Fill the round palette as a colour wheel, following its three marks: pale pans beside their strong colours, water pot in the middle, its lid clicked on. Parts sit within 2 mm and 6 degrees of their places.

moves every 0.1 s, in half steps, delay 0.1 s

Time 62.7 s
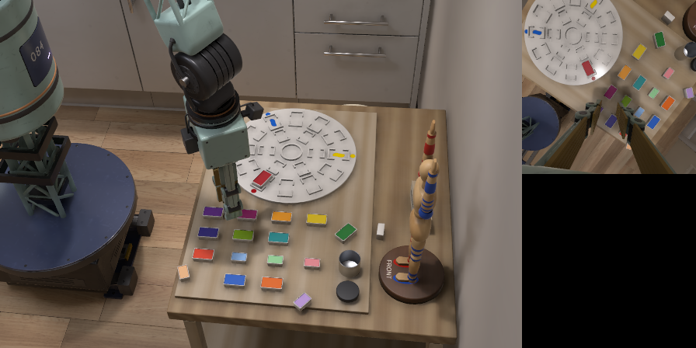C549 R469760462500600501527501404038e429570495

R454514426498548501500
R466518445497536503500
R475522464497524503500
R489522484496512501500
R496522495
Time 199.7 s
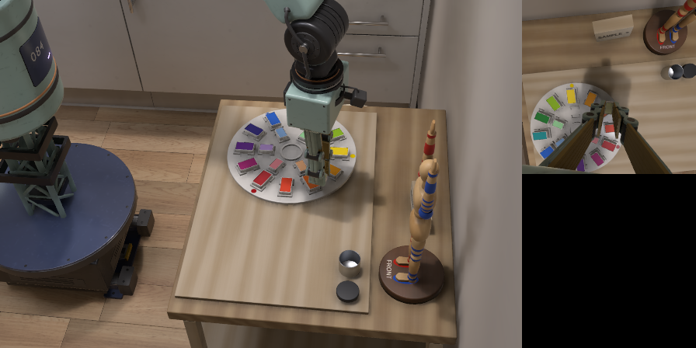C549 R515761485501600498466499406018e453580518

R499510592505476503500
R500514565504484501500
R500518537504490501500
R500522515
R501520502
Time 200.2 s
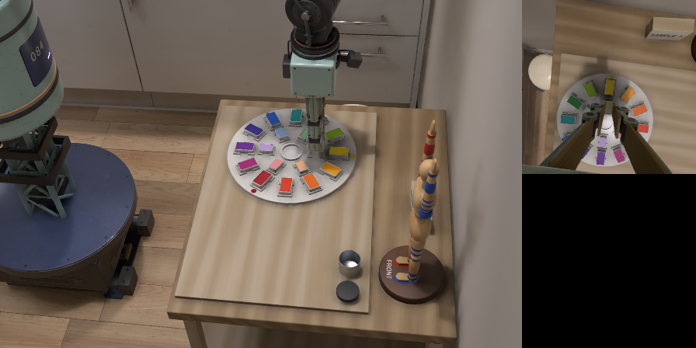C549 R515763507500600499486499401018e457578530

R499514498
R499508498
hold
R500502500
hold
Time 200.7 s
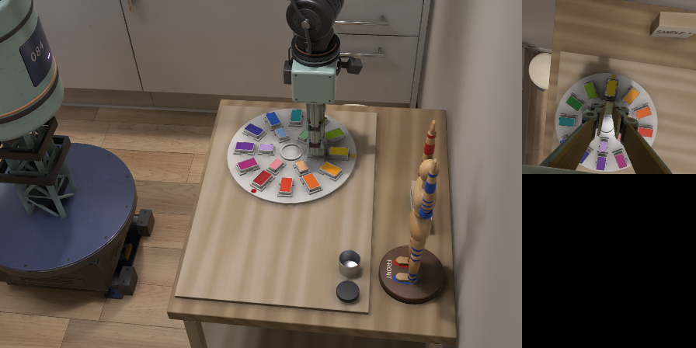C549 R515767507500600500486500401018e459581529

hold
R500500500
R502504499
R502510499
R500514500
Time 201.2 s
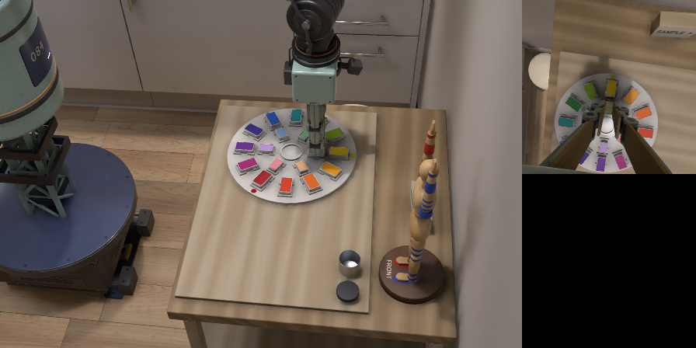C549 R515768507500600500486500401018e459581529

hold
R500502500
hold
hold
R500500500500500500532
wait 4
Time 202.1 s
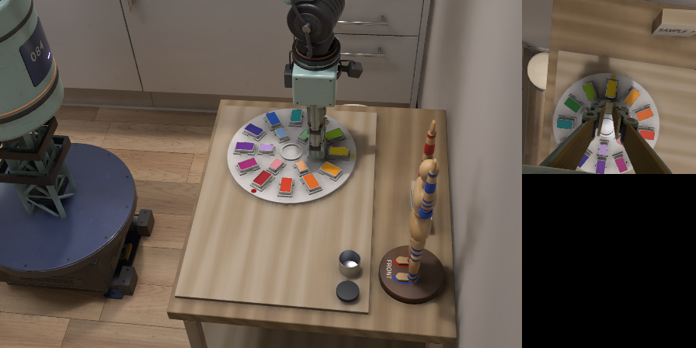C549 R515769507500600500486500401018e460583529

hold
hold
hold
hold
hold
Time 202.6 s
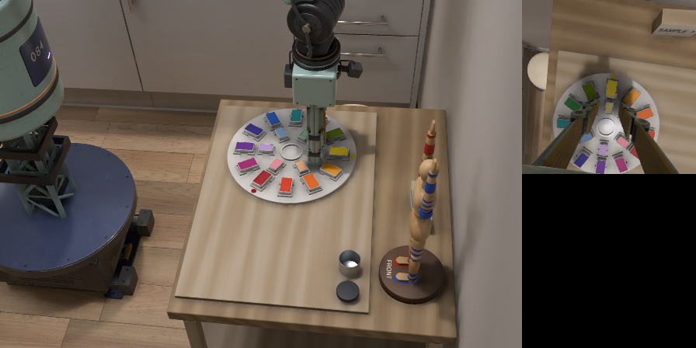C549 R515769507500600500486500401050e460583529

R500498500
R500482500
R501466496
R504462476500504500500
R507470452500506500500
R512476419500510500500
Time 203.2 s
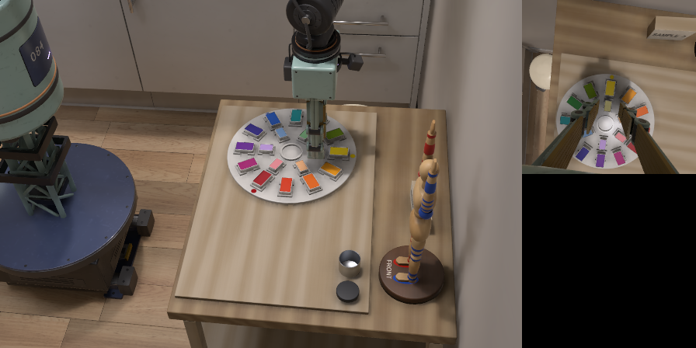C549 R516764506500600500486500401050e457579529

R518476395500514500500
R518482380501518502500
R519484378500518500500
R520490376498516499500
R520494374498516499500
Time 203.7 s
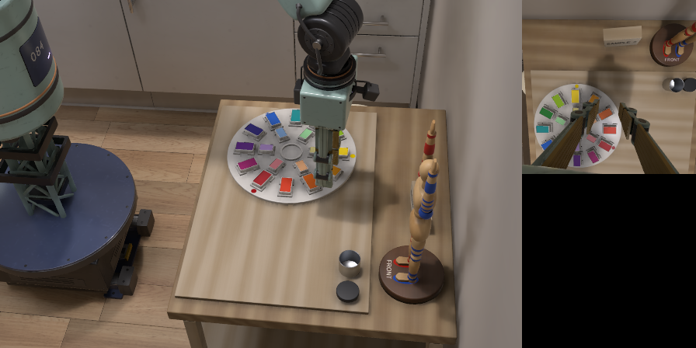C549 R520757478499600501472501404050e453583514

R520498374498518499500
R521504377498518499500
R518508389495514497500
R515512402495512497500
R512512426495510497500
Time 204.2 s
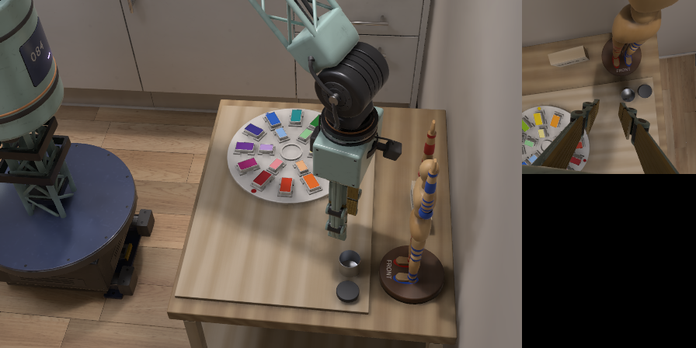C549 R525757446499600502458501409050e451598496

R509516452495506497500
R506520477495504497500
R502522493
R501516502
R501504502
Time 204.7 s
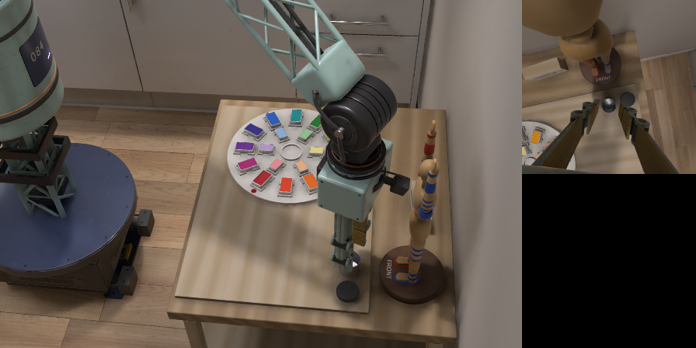C549 R527761434500600501453501412050e451606490

hold
hold
R500516500
R500530500
R502532499
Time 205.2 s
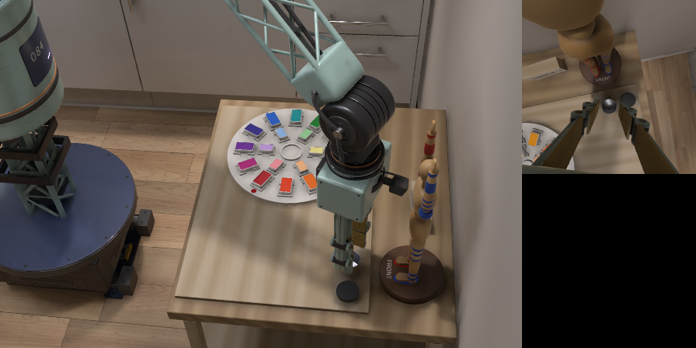C549 R527763434500600500453500412050e451607490

R500520500
hold
hold
hold
hold
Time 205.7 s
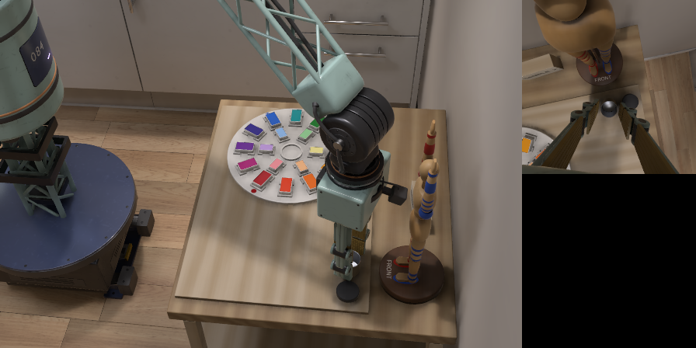C549 R527768434500600500453500412050e452610489

R500502500500500500485
hold
hold
hold
hold
hold
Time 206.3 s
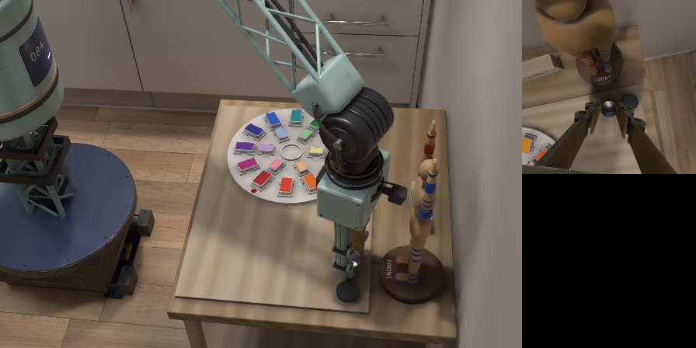C549 R527768434500600500453500412039e452610489

R500496500
R500478500500500500494
R499460502
R492460523501498502500
R483472551501494502500
R472480583501490502500
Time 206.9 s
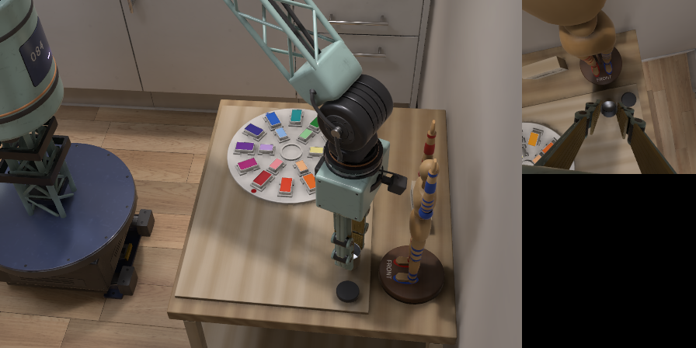C549 R526762436501600500453500412039e451604491

R465478608501490502500
R461482624503488503500
R457486627503488503500
R456490627503486503500
R456494629504486505500
